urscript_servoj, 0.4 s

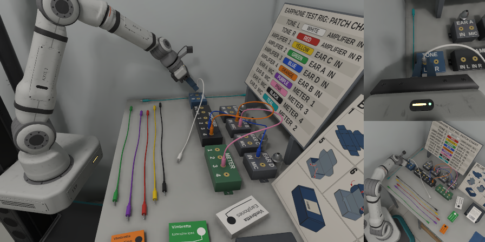R joints -45 21 103 -44 28 65, 553 394 878, 62 15 -77, 25 -97 1, 10. Torso joints 293. Camera 640 -533 1281, -14 84 -53, 99 15 -1
servoj([-0.7931, 0.3605, 1.7977, -0.7755, 0.4971, 1.1400])
rq_move(231)
set_torso([0.293])

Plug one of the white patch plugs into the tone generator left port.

servoj([-0.7930, 0.3735, 1.8075, -0.8042, 0.4822, 1.1720])
rq_move(254)
